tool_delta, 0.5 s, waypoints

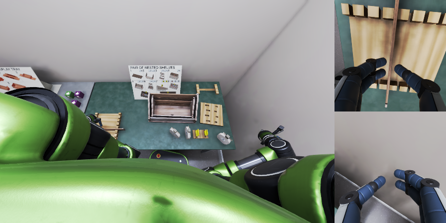R 632 671 146, 77 61 18, 49 -39 -78, 16, tips 0 -17 145, 12 16 146, -12 16 146. L -508 814 250, 0 100 -5, 0 5 100, 15, tips 0 16 146, 12 -15 147, -12 -15 147. Base. Camera 902, 0 91 42, 100 0 0

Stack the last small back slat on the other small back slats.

R500500500500500500499t500501501i500500500m500500500 L500503544t500499500i500500500m500500500 B500500500
